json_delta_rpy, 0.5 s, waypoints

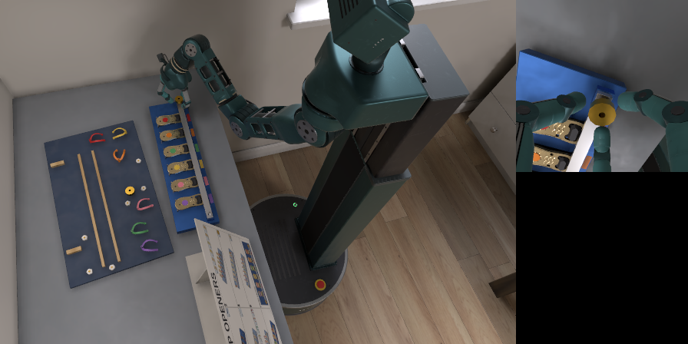R 383 -409 59, 0 0 -100, -99 10 0, 39, tips 0 -28 152, 24 14 152, -24 14 152. Base. Camera 419 488 1135, -19 -46 -87, -97 24 9

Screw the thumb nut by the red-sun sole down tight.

{"arm": {"position": {"x": 6.8, "y": 41.3, "z": 2.1}, "rotation": {"roll": 0.0, "pitch": 0.1, "yaw": 2.6}, "grip": 0.27, "thumb": {"thumb_x": 0.0, "thumb_y": -0.3, "thumb_z": 0.1}, "index": {"index_x": 0.3, "index_y": 0.5, "index_z": 0.1}, "middle": {"middle_x": -0.3, "middle_y": 0.5, "middle_z": 0.1}}}
